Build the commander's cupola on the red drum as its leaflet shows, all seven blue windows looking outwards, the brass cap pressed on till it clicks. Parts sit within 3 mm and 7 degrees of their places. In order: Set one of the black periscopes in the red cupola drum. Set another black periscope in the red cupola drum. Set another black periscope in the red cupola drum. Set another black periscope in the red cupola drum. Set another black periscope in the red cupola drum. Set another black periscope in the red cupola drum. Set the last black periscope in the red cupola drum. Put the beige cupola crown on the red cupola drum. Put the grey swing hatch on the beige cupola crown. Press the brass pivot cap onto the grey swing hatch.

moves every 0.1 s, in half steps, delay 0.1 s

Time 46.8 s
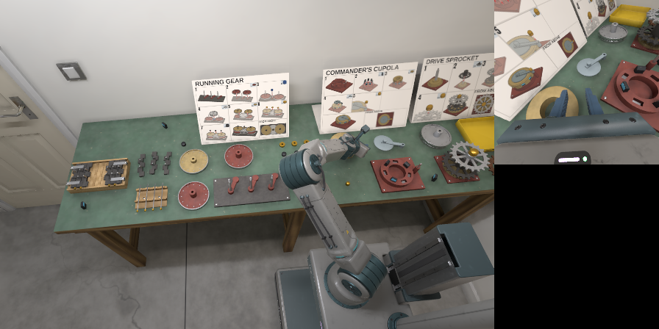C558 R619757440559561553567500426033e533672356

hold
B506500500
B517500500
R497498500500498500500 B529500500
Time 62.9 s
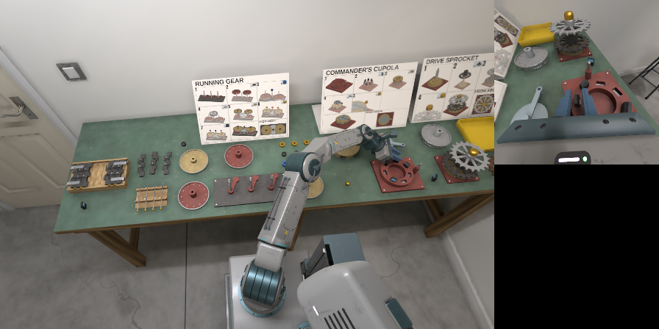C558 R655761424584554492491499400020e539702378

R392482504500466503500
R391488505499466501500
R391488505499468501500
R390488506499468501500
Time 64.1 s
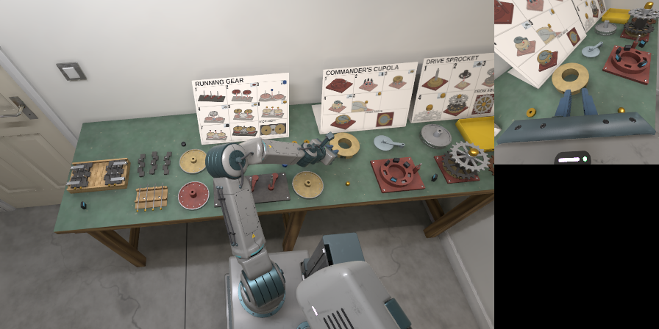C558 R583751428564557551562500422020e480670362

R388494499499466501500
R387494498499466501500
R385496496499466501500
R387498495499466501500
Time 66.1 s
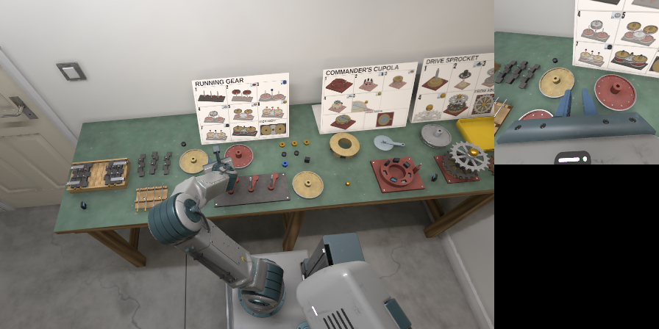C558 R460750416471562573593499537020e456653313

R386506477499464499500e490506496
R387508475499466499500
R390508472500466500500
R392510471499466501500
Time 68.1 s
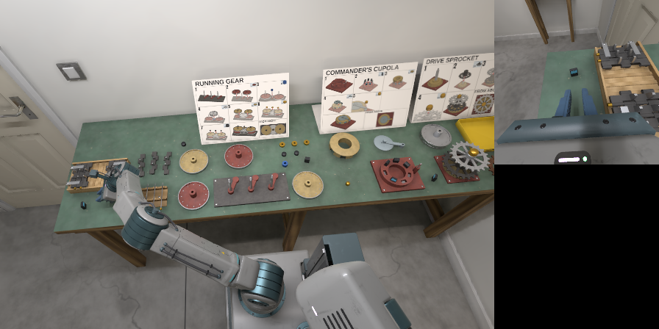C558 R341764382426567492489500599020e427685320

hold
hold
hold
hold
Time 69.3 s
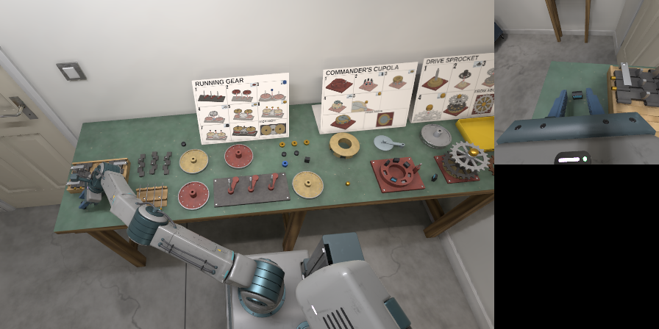C558 R322770379429567480473500596036e422704329

R493518498
hold
hold
hold
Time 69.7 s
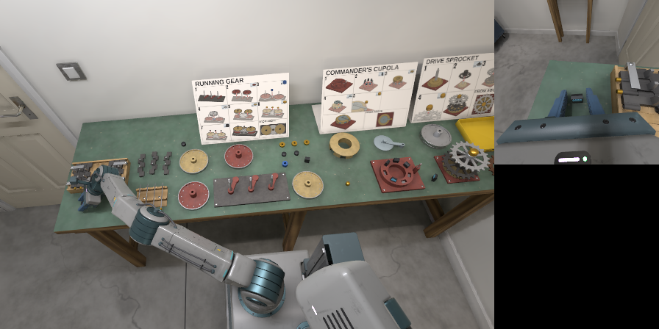C558 R320774378429567479472500596036e421709330

hold
R500500500500500500464
hold
hold
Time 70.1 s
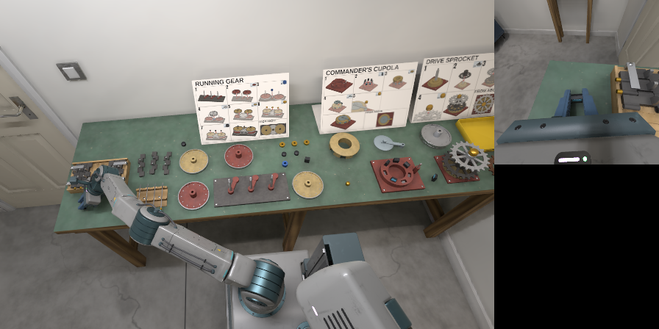C558 R320774378428566479472500596021e421708330

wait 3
R500474500
R507448499503502500500
R534438492503514500500
R562442487500526500500
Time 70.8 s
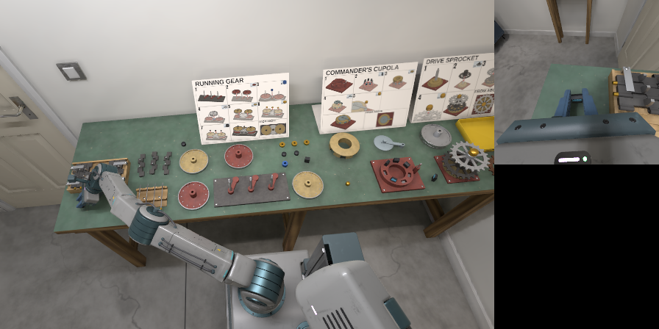C558 R321768378428567480472500596021e422705329

R584450483500532500500
R595460481501536499500e540390417
R601468478500538497500e548402420
R601472478499540499500e555412430
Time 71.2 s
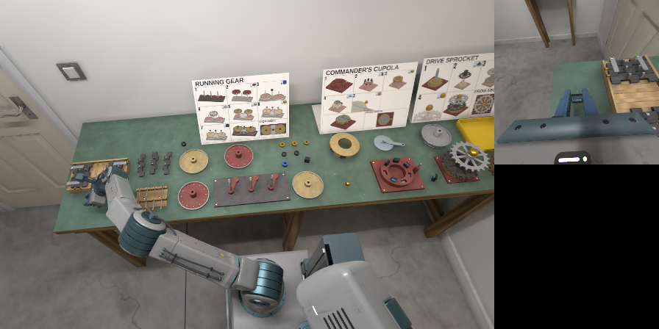C558 R337757375425566497495499600021e428680313

R602476479499540499500e559420437
R604480481500538497500e561430442
R601484481501538499500
R595488481500536500500
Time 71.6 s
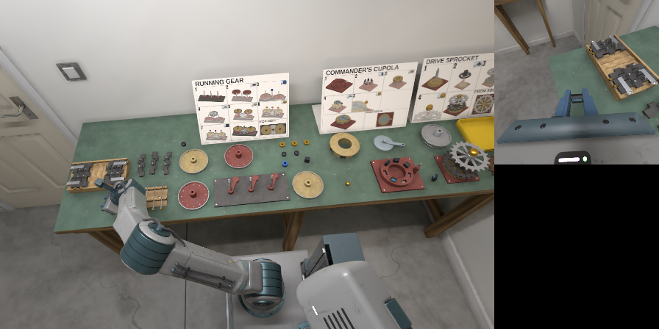C558 R359752370427566518524500597021e441662299

R577492485499530499500
R555496488499522499500
R531498495499512499500
hold
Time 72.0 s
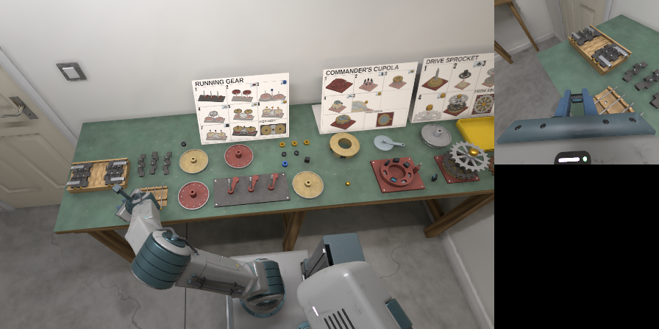C558 R376750367433567533545500589021e452653290

hold
hold
hold
hold
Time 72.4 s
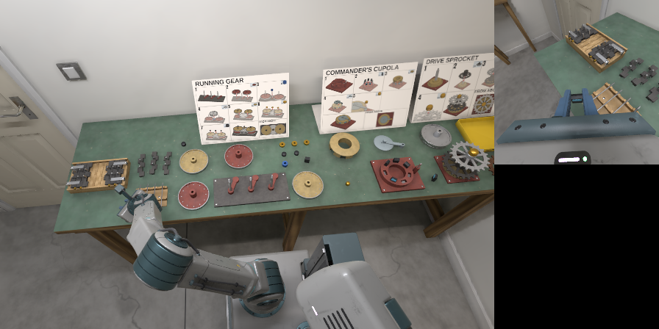C558 R378749366434567534546500589021e453653290

B499500500
B496500500
B490500500
B485500500
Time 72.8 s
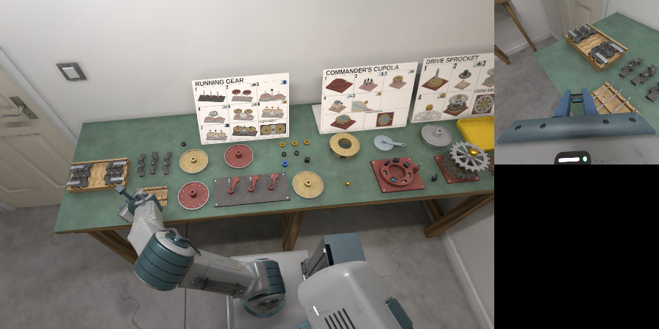C558 R379750367434567534546500589021e454653290

B480500500
B474500500
B469500500
B465500500
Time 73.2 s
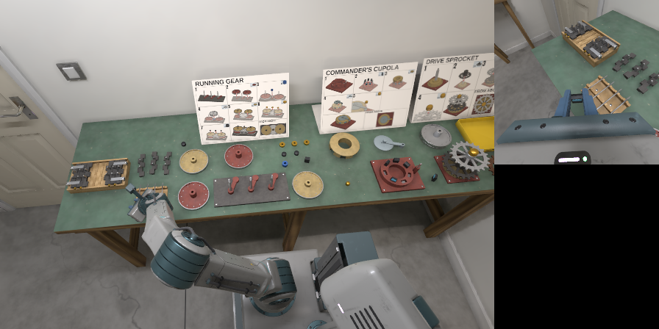C558 R388750367434567534546500589021e462653291

B460500500
B455500500
B451500500
B448500500
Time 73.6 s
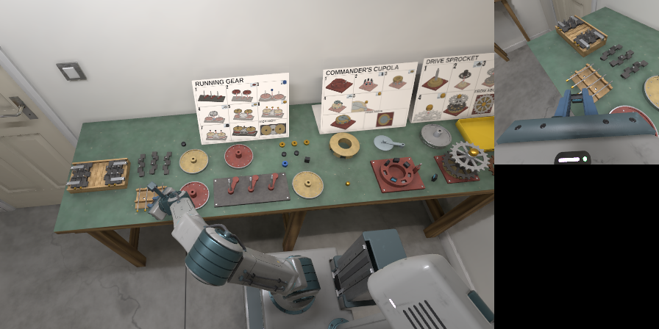C558 R407749369434567534546500589021e479653292

B444500500
B440500500
B437500500
B435500500
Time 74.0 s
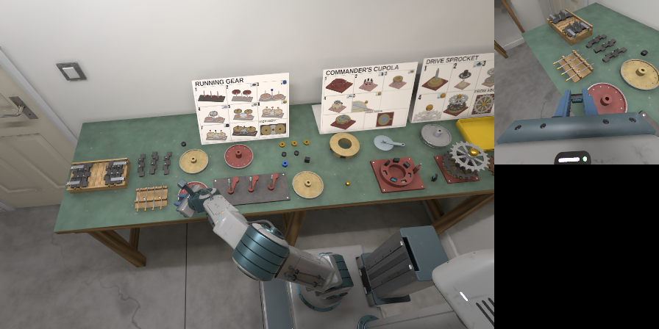C558 R432749371434567534546500589021e504653294

B433500500
B430500500
B428500500
B427500501
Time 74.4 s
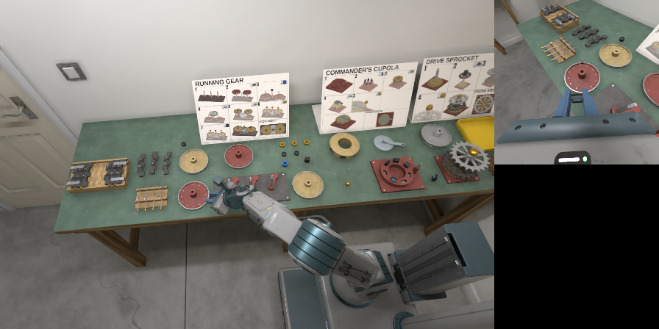C558 R462749374434567534546500589021e533653297

B427500501
B427500500
B426500500
B426500500
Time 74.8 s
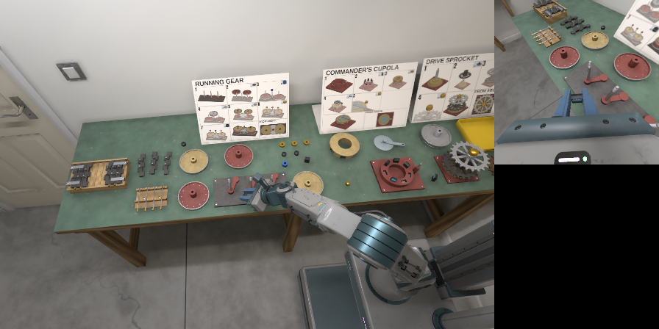C558 R494749376434567534546500589021e565653299

B427500500
B429500500
B430500500
B432500500
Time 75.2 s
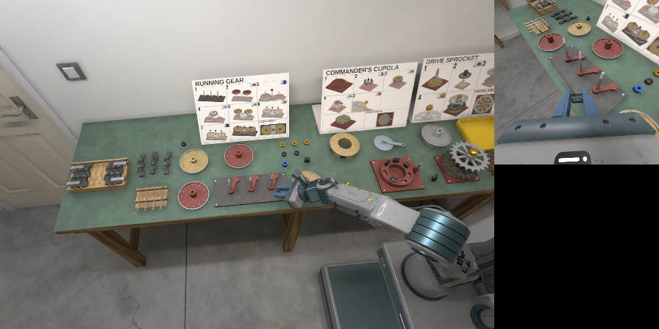C558 R526749379434567534546500589021e597653302

B434500501
B437500501
B440500500
B443500500
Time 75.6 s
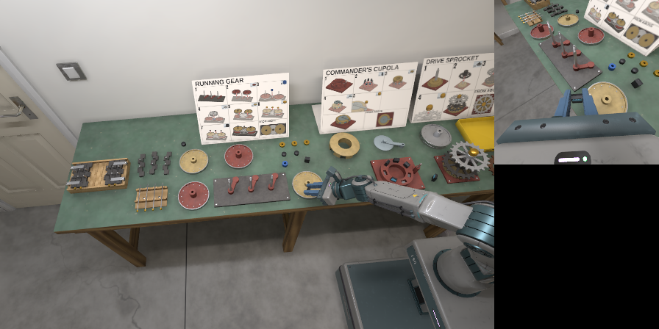C558 R554749381434567534546500589021e626653305

B446500500
B450500500
B454500500
B459500500
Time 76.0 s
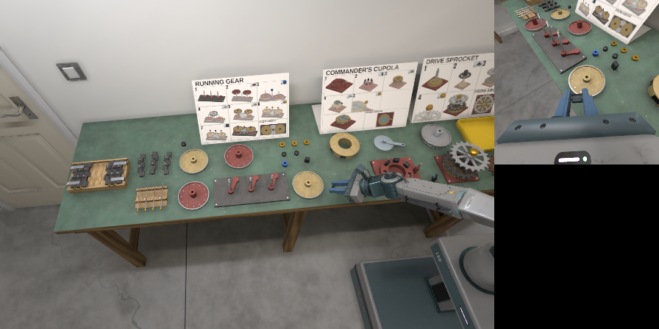C558 R577749383434567534546500589021e650653307

B464500500
B468500500
B473500500
B478500500
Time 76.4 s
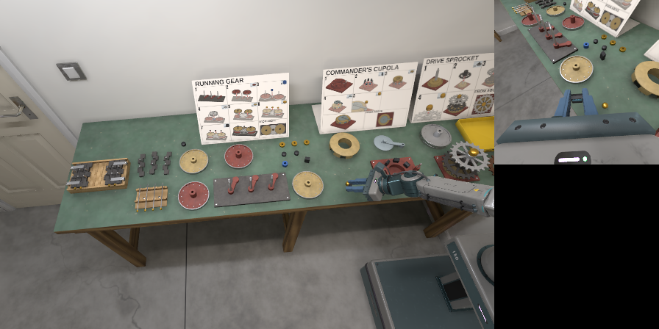C558 R593749384434567534546500589021e666653308

B484500500
B489500500
B494500500
hold
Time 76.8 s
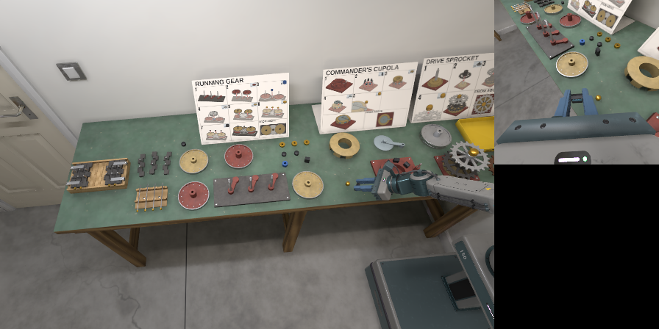C558 R599749385434567534546500589021e674653309

hold
hold
hold
R524498508500510500500
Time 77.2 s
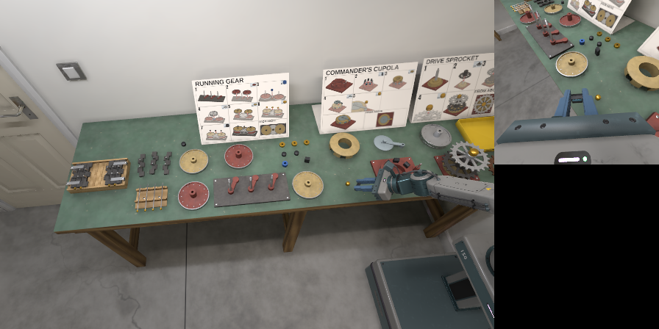C558 R599749385434567534546500589021e675653309

R548498515500520500500
R573498521500528500500
R587498527500534500500
R594500529500536500500
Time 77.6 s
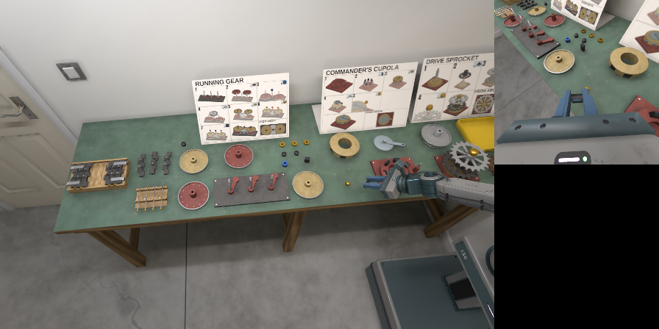C558 R611749389440567544560500580021e677651306

R598504527500538500500
R600506529501540499500
R598508527501538499500
R598512527500538500500
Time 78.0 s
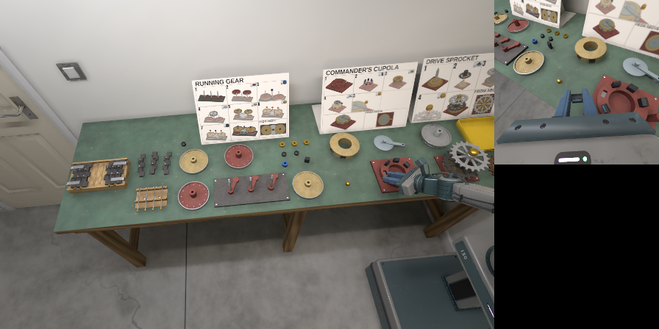C558 R632750395455567559580500560021e680650299

R597516529500538500500
R587522524501536499500
R575530520501530499500
R546538514500518500500
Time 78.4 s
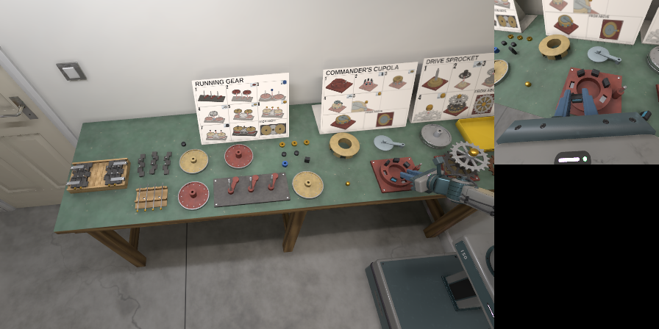C558 R653754400473567569593500537021e675654295

R521540507500508500500
R506526500
hold
hold
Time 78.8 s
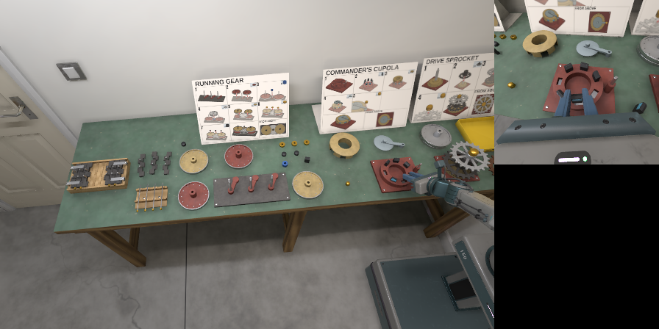C558 R657761402477566571595500531021e665662295

hold
R499500501
hold
hold
hold
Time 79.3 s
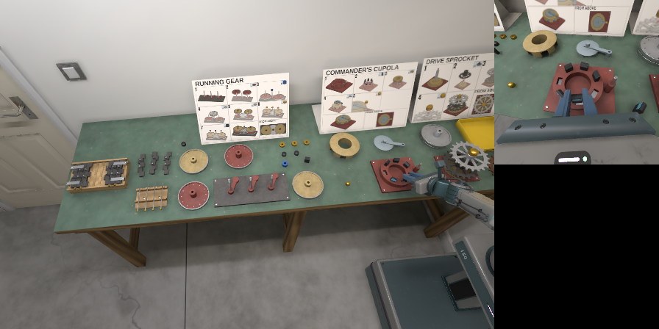C558 R657761402477567571595500531021e665662295

R500502500
R500506500
R501510501497500500500
R500510503
R500510503
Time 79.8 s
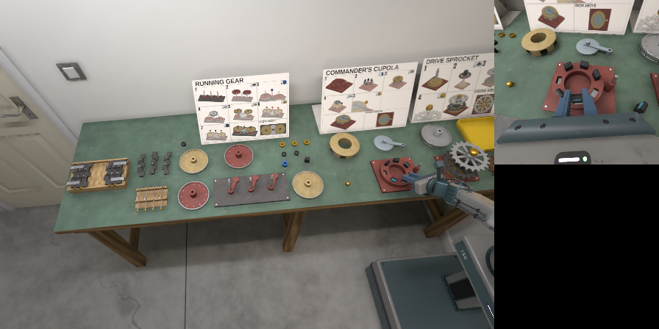C558 R657762402477567570595500531021e665662296

R500510500
R501510501
R501508501
R500506500
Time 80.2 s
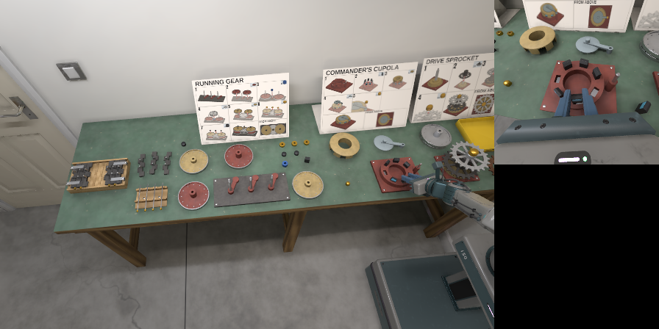C558 R657764402477567570595500531021e662664297

R500506500
R500506500
R500506500
R500508500
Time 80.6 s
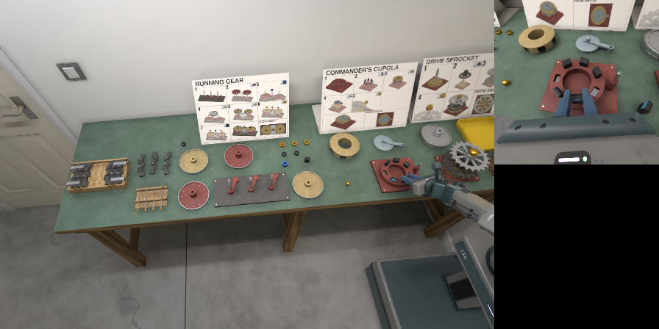C558 R657765402477567570595500531021e661665297

R500510500
R499508501
R499508501
R499508501
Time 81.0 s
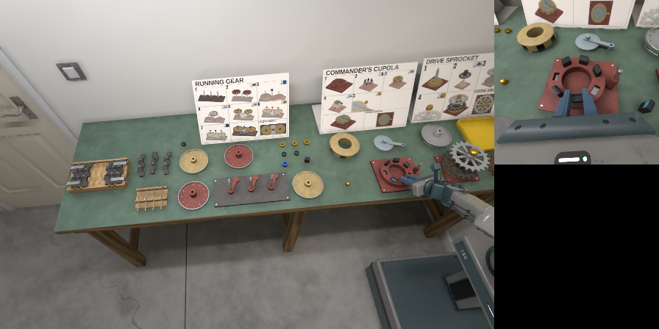C558 R657767402477568570595500531021e659667298

R499508501
hold
hold
R500500500
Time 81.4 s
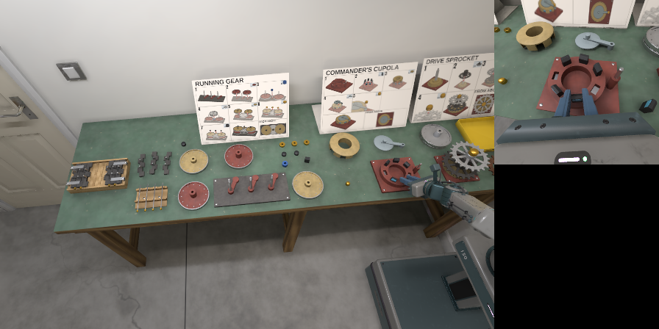C558 R657768402477567570595500531021e658668298

hold
hold
hold
R499500501500500500510
R499500501500500500509
